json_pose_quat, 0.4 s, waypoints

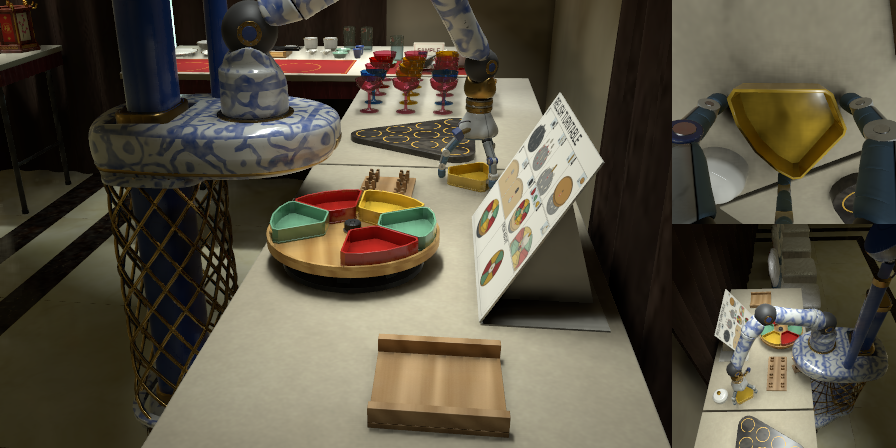R 520 205 22, 0 -1 -100, -51 86 0, 134, tips 0 -75 146, 66 38 146, -65 38 147. Base. Camera 481 -1402 574, -17 90 -39, 99 17 -2
{"arm": {"position": [0.520, 0.205, 0.022], "rotation": [0.002, 0.264, -0.965, 0.003], "gripper": 0.134, "thumb": [0.000, -0.075, 0.146], "index": [0.066, 0.038, 0.146], "middle": [-0.065, 0.038, 0.147]}, "base": [0.000, 0.000, 0.000]}

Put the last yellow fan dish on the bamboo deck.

{"arm": {"position": [0.520, 0.205, 0.021], "rotation": [0.001, 0.263, -0.965, 0.003], "gripper": 0.113, "thumb": [0.000, -0.062, 0.146], "index": [0.054, 0.031, 0.146], "middle": [-0.054, 0.031, 0.147]}}
